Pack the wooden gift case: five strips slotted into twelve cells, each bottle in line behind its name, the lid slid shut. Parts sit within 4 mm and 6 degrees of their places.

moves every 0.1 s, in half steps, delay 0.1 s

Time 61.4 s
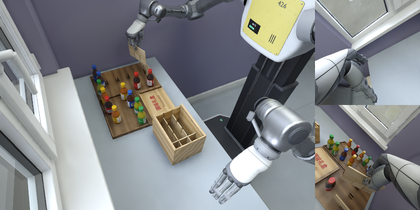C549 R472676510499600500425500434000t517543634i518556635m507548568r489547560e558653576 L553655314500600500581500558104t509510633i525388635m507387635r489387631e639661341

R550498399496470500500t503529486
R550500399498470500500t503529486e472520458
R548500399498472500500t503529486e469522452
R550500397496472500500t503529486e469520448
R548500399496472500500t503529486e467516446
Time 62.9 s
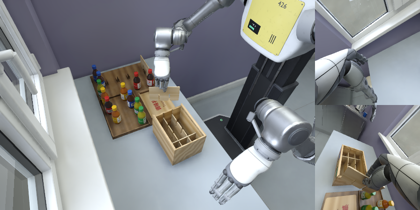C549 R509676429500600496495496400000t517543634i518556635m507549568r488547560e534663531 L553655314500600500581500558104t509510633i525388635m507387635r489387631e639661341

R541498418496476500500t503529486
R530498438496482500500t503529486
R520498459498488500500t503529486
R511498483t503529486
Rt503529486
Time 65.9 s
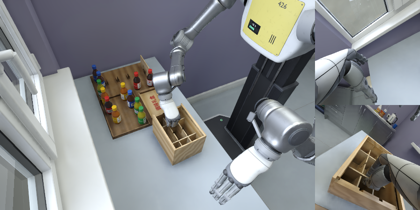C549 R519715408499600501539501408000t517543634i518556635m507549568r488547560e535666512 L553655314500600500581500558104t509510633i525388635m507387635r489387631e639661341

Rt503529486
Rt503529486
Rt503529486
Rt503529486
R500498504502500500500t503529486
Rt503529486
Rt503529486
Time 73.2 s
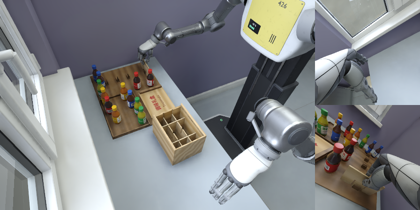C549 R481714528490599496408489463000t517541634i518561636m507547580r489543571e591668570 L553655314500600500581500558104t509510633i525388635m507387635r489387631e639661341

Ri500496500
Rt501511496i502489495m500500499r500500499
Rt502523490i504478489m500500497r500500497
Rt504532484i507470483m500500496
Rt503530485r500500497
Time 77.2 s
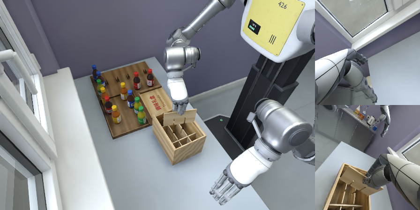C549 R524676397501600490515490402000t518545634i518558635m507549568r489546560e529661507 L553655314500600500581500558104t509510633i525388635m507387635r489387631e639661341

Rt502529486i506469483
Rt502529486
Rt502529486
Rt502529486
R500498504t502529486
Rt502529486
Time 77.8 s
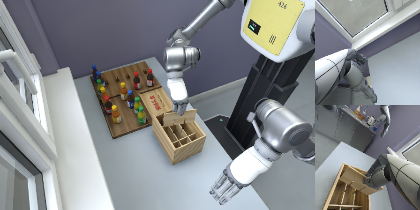C549 R524676397501599490515490402000t518545634i518558635m507549568r489546560e529661507 L553655314500600500581500558104t509510633i525388635m507387635r489387631e639661341

Rt502529486
R502498504t502529486
Rt502529486
Rt502529486
R502498502498502502500t502529486
R502496502496502506500t502529486
R502498502t502529486
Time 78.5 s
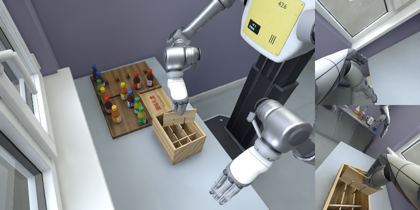C549 R524676397500599489514489402000t518545634i518558635m507549568r489546560e530662507 L553655314500600500581500558104t509510633i525388635m507387635r489387631e639661341

R502506502t502529486
R502520502t502529486
R502530504t502529486
R500534504500494500500t502529486
R500534502500486500500t502529486
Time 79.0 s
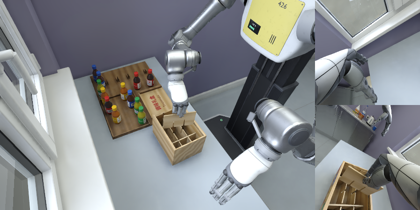C549 R524681397499599488515489402000t518545634i518558635m507549568r489546560e532663508 L553655314500600500581500558104t509510633i525388635m507387635r489387631e639661341

R500530502500474500500t502529486
R500528504498468500500t502529486
R500528504498470500500t502529486
R502532504500478500500t502529486
R502540502500488500500t502529486e504504494
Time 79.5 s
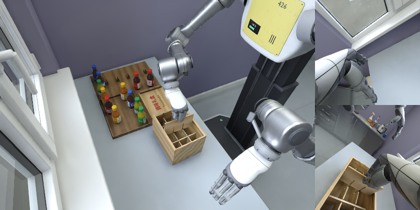C549 R524690397501599488537488408000t518545634i518558635m507549568r489546560e528660510 L553655314500600500581500558104t509510633i525388635m507387635r489387631e639661341

R502552502t502529486e516514497
R502562504t502529486e520518497
R500568504t502529486
R500564502t502529486
R502556502t502529486
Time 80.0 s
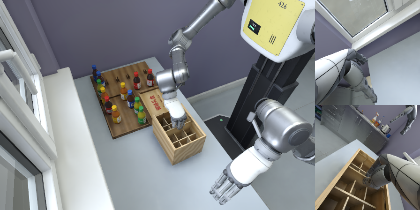C549 R524706397502599488540488409000t518544634i518558635m507549568r489546560e532663509 L553655314500600500581500558104t509510633i525388635m507387635r489387631e639661341

R502540502t502529486
R502524502t502529486
R502510502t502529486
Rt502529486
Rt502529486
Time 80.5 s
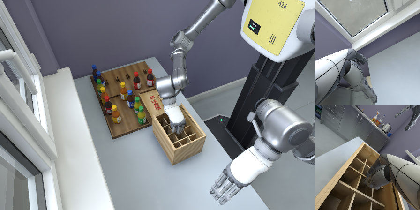C549 R524713397502599488540488409000t518545634i518558635m507549568r489546560e534666509 L553655314500600500581500558104t509510633i525388635m507387635r489387631e639661341

Rt502529486
R500498502t502529486
Rt502529486
Rt502529486
Rt502529486
Rt502529486
Rt502529486
Rt502529486
Rt502529486
Rt502527487i506470484
Rt500514495i502485494
Rt500499500i501500500
Ri501501500
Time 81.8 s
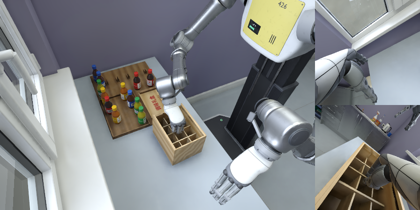C549 R524713397502599488540488409000t518544634i518558635m507549568r489546560e534665509 L553655314500600500581500558104t509510633i525388635m507387635r489387631e639661341

Ri500501500
Rt500500499
Rt500499500i500501500
Rt499494500i499505500m500500501r500499501
Rt498489500i499510499m500498504r500498505
Rt498487500i498512500m500497506r500497507
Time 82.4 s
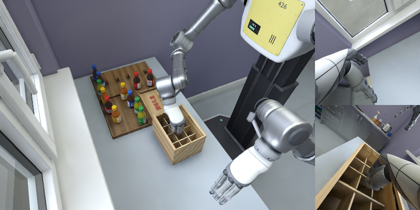C549 R524713397502599488540488409000t517541634i518561636m507549568r489546560e534665509 L553655314500600500581500558104t509510633i525388635m507387635r489387631e639661341

Rt498489500i499510500m500499505r500498507
Rt499494500m500500503r500499506
Rm500500502r500500504
Rm500500502
Rm500500502
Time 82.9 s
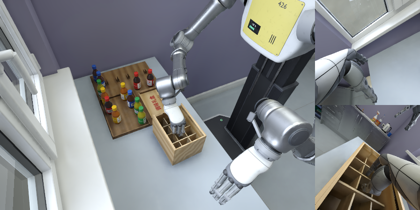C549 R524713397502599488540488409017t515527634i516574635m507547574r489543570e534665509 L553655314500600500581500558104t509510633i525388635m507387635r489387631e639661341

R502488502500500502500m500500502r500500501
R502474504500502504500m500500502
R495454510499508512500m499500502
R483440521499514520500m499500502
R466440534498516526500m500500502
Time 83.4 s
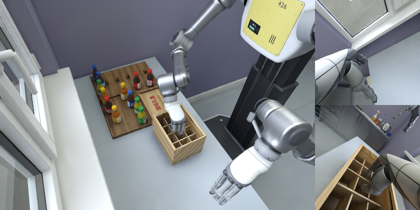C549 R524708398497599488538490408018t515527634i516575635m507546577r489543571e534665510 L553655314500600500581500558104t509510633i525388635m507387635r489387631e639661341

R449450547498518530500m500500502
R437462556498520532500m500501502
R430470562498518530500
R426478564500518530500
R424482564500520530500
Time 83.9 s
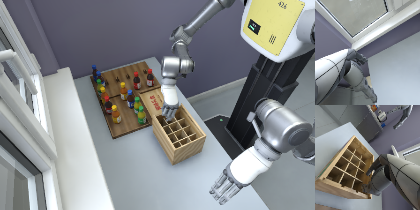C549 R509696410470595489525496403018t515527634i516575635m507547580r489543571e534665522 L553655314500600500582500558104t509510633i525388635m507387635r489387631e639661341

R430496560498518530500e524510539
R437512556498516530500
R449522545501514524500
R466522532501510516500
R483516517499506510500
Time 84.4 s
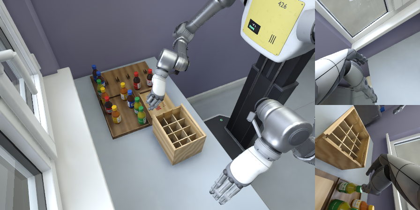C549 R490696424447584495510500400018t515527634i516575635m507547580r489543571e539667533 L553655314500600500581500558104t509510633i525388635m507387635r489387631e639661341

hold
hold
hold
R500502502
R492512502
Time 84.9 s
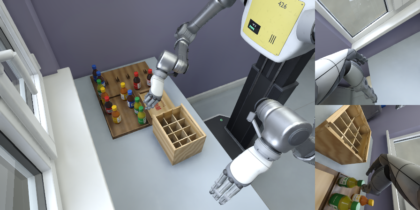C549 R487698426443582496507500400018t515527634i516575635m507547580r489543571e542668534 L553655314500600500581500558104t509510633i525388635m507387635r489387631e639661341

R484522501
R478530501
R478532501
R480528501
R486520501
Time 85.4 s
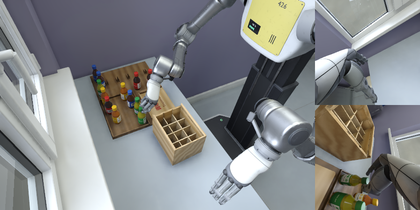C549 R482705426443582496507500400018t515527634i516575635m507547580r489543571e541668533 L553655314500600500581500558104t509510633i525388635m507387635r489387631e639661341

R494510502
hold
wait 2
Rt501503500i500497500
Rt501506500i500493500
Rt501509500i500490500
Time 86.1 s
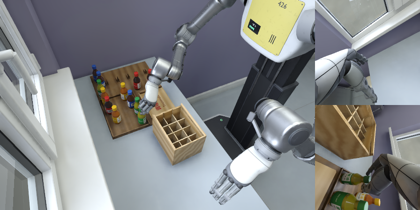C549 R481707426443582496507500400018t515527634i516575635m507547580r489543571e541668532 L553655314500600500581500558104t509510633i525388635m507387635r489387631e639661341

Rt501505500i500494500
Rt500504499i500495498m500500499r500500499
R500498502t501510497i502489496m500500496r500500497
Rt501516495i503484494
Rt501516495i502485495r500500497
R502488502t501516495i502485495m500500497r500500497
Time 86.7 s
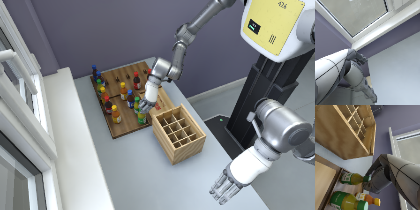C549 R481707426443582496507500400009t516533634i517568635m507547577r489543569e541668532 L553655314500600500581500558104t509510633i525388635m507387635r489387631e639661341

R502470502t501516495m500500497r500500497
R502444502500502500500t501516495m500500497r500500497
R502420502500504500500t501516495m500500497r500501497
R506406498500510500500t501515495m500500497r500501497
R513398491500518500500t501515495m500500497r500501497
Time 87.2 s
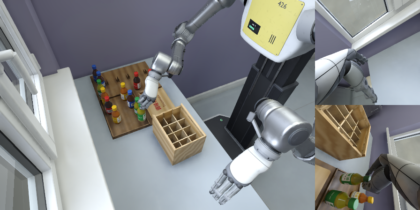C549 R481697426443582497506500400008t516533634i517568635m507547573r489543565e538666533 L553655314500600500581500558104t509510633i525388635m507387635r489387631e639661341

R525400481500522500500t501515495m500500497
R540404468500524500500t501516495m500500497r500501498
R555416459502524500500t501515495m500501498
R565428452502524500500t501515495m500501498r500502499
R571450448502524500500t501515495
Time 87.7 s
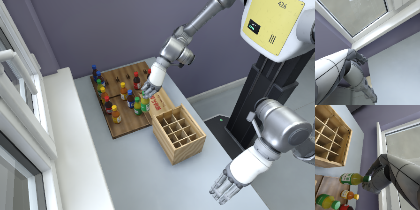C549 R488672420443582507487500401008t516533633i517568635m507548569r489545561e535666519 L553655314500600500581500558104t509510633i525388635m507387635r489387631e639661341

R573478446500524500500t501515496
R563500456500520502500t501515496
R544512471500512502500t501515496e519506455
R525512485500506500500t501516495e501498480
R510504497t501516495
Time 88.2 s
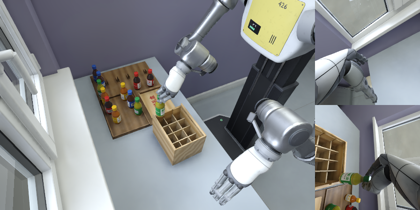C549 R504668409445582517469500405009t516533634i517568635m507549567r489547560e540669499 L553655314500600500581500558104t509510633i525388635m507387635r489387631e639661341

Rt501516495
Rt501516495
Rt501516495
R502504502500500502500t501516495
R502518502502500504500t501516495
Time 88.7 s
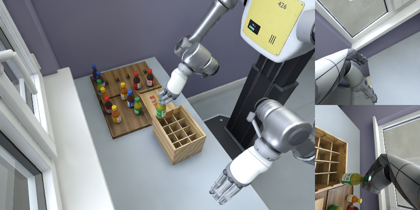C549 R505669408445582518468500405009t516533634i517568635m507549567r489547560e540668498 L553655314500600500581500558104t509510633i525388635m507387635r489387631e639661341

R502532504t501516495
R504542504t501516495
R504550504t501516495
R502554504t500516495
R500558502t500516495
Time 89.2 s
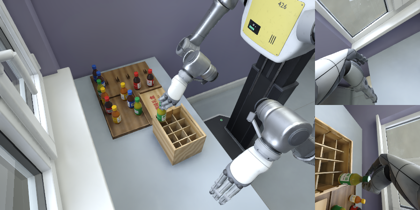C549 R506678408444581519468500405009t516533634i517567635m507549567r489547560e543671501 L553655314500600500581500558104t509510633i525388635m507387635r489387631e639661341

R502560502t500516495
R502564502500500502500t500516495
R506574502500500504500t500516495e517510517
R508570502500500506500t500516495
R508558502500500506500t500516495
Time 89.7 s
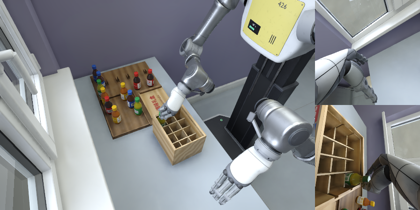C549 R506696408443580519468500405009t516533634i517567635m507549567r489547560e548674506 L553655314500600500581500558104t509510633i525388635m507387635r489387631e639661341

R506542500500498504500t500516495
R504534502t500516495
R502522502t500516495
R502508502t500516495
Rt500516495
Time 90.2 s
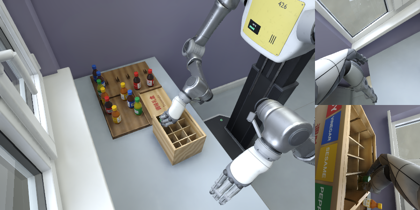C549 R507707407440578519469499405009t516533634i517567635m507549567r489547560e551676508 L553655314500600500581500558104t509510633i525388635m507387635r489387631e639661341

Rt500516495
Rt500516495
R500498502500500500500t500516495
Rt500516495
Rt500516495
Rt500516495
R502498502t500516495
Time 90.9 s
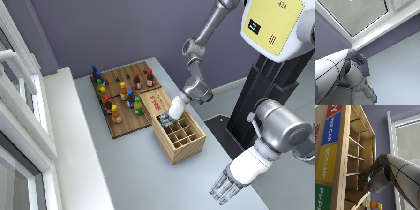C549 R507707407440578519469499405009t516533634i517567635m507549567r489547560e551676508 L553655314500600500581500558104t509510633i525388635m507387635r489387631e639661341

Rt500516495
Rt500516495
Rt500516495
Rt500516495
Rt500516495
Rt500516495
Rt500516495
Rt500513497i502488497
Rt500505499i501495499
Rt500499500i500501500
hold
Rt500499500
Ri500501500
R502496502
R500486504
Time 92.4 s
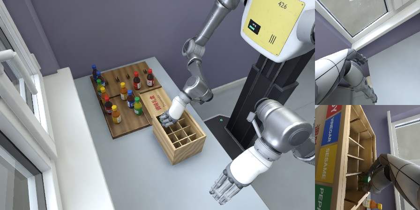C549 R507707407440578519469499405012t515531634i517570635m507549567r489547560e551676507 L553655314500600500581500558104t509510633i525388635m507387635r489387631e639661341

R500470504500502500500
R500442504500504500500
R498418504500508498500
R485416517500520498500t500499500i500501500m500499504r500499503
R468430532498530496500m500499506r500499506e475484477
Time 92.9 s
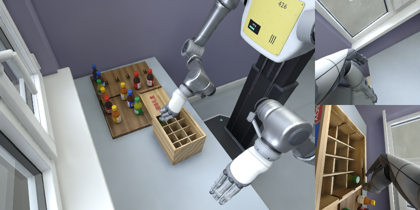C549 R506693408442579521465499406012t515531634i517570635m507548567r489547560e550675505 L553655314500600500581500558104t509510633i525388635m507387635r489387631e639661341

R449466551498532496500t500498500i500502500m500498508r500499506e472484500
R436504566500532498500m500500504r500499506e483492521
R430528574500530498500m500500502r500498505e492500532
R432534572498526498500m500500502e494500534
R436532568498524498500r500499502
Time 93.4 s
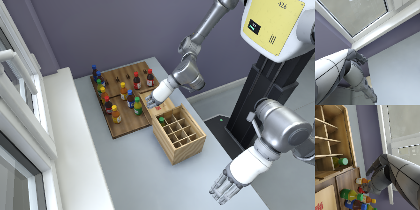C549 R491691424453581535440500420014t515529634i517573635m507547575r489544570e546673507 L553655314500600500581500558104t509510633i525388635m507387635r489387631e639661341

R440528563498522498500m500500502r500500501
R455522547498518500500m500500502
R472514532500512500500m500500502
R487506517m500500502
Rm500500502
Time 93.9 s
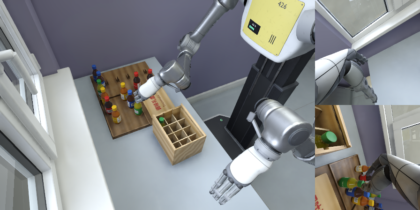C549 R479698436460582541428500430014t515529634i517573635m507546578r489544571e545673513 L553655314500600500581500558104t509510633i525388635m507387635r489387631e639661341

Rm499501502
hold
R500500502t500497500i500502500
R496510508
R491520514
R487528519
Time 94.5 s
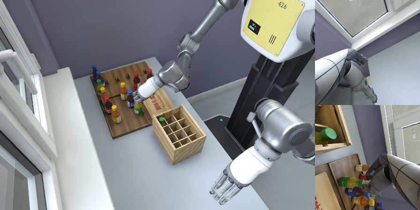C549 R478699437460582542428500430018t515527634i517574635m506547580r489544571e545673514 L553655314500600500581500558104t509510633i525388635m507387635r489387631e639661341

R483532521
R485530519
R489522515
R496510508
R500504504
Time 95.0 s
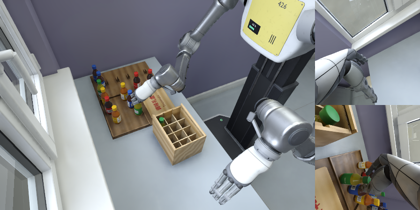C549 R475707441460582542428500430018t515526634i517574635m506547580r489544571e546673518 L553655314500600500581500558104t509510633i525388635m507387635r489387631e639661341

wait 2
Rt500501500
Rt501505500i500496500
Rt501508500i499493500
Rt502510500i500490500
Rt500501500i500498500
